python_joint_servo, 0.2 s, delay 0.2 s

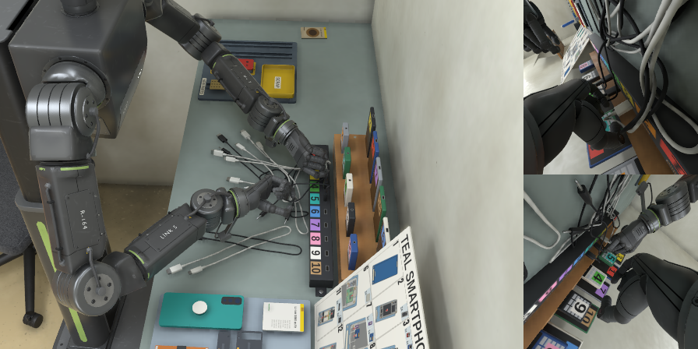R joints 7 39 -53 116 -53 -26 -2, 472 -74 105, 98 -12 -14, 12 99 0, 13, tips 14 21 91, 14 58 91, 5 37 63, -9 34 55, -18 32 50. L joints 23 40 -59 100 -25 -16 -8, 544 95 62, 94 6 -34, -6 100 0, 16, tips 14 -20 91, 14 -61 91, 5 -37 61, -8 -34 55, -18 -33 49. Torso joints 793. Base. Camera 492 -991 1109, -7 70 -71, 99 11 0
right.servo_j([0.114, 0.674, -0.922, 2.019, -0.930, -0.453, -0.039])
right.gripper.move(0.013)
right.move_thumb(0.014, 0.021, 0.091)
right.move_index(0.014, 0.058, 0.091)
right.move_middle(0.005, 0.037, 0.063)
right.move_ring(-0.009, 0.034, 0.055)
right.move_little(-0.018, 0.032, 0.050)
left.servo_j([0.397, 0.697, -1.022, 1.751, -0.445, -0.277, -0.148])
left.gripper.move(0.016)
left.move_thumb(0.014, -0.020, 0.091)
left.move_index(0.014, -0.061, 0.091)
left.move_middle(0.005, -0.037, 0.061)
left.move_ring(-0.008, -0.034, 0.055)
left.move_little(-0.018, -0.033, 0.049)
torso.move(0.793)
base.move(0.000, 0.000, 0.000)

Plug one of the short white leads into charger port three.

right.servo_j([0.114, 0.674, -0.921, 2.019, -0.931, -0.453, -0.039])
right.move_thumb(0.014, 0.021, 0.090)
right.move_middle(0.005, 0.036, 0.063)
right.move_ring(-0.009, 0.034, 0.056)
right.move_little(-0.017, 0.032, 0.050)
left.servo_j([0.354, 0.735, -1.018, 1.850, -0.453, -0.330, -0.153])
left.gripper.move(0.015)
left.move_thumb(0.014, -0.021, 0.090)
left.move_middle(0.005, -0.037, 0.062)
left.move_ring(-0.008, -0.033, 0.055)
left.move_little(-0.017, -0.033, 0.049)
